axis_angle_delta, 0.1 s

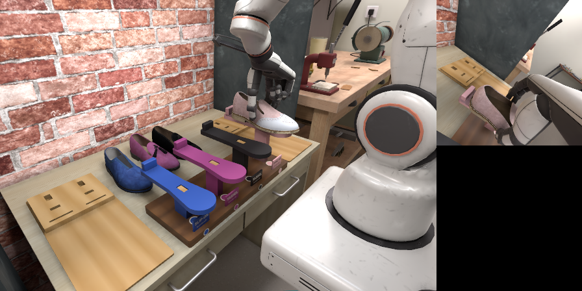R 452 -206 203, 3 1 -100, 4 -100 -1, 79, tips 21 16 177, 33 117 178, 9 117 178, -14 57 93, -30 56 84. Base. Camera 28 453 495, 60 -64 -48, -73 -68 0

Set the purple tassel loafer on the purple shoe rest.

position: 0.2 0.0 2.4; rotation: -0.01 -0.02 1.00 2.0; gripper: 8.1; thumb: 0.0 -0.1 0.0; index: 0.0 0.1 0.0; middle: 0.0 0.1 0.0; ring: 0.0 0.0 0.0; little: 0.0 0.1 0.0
base: 0.0 0.0 0.0
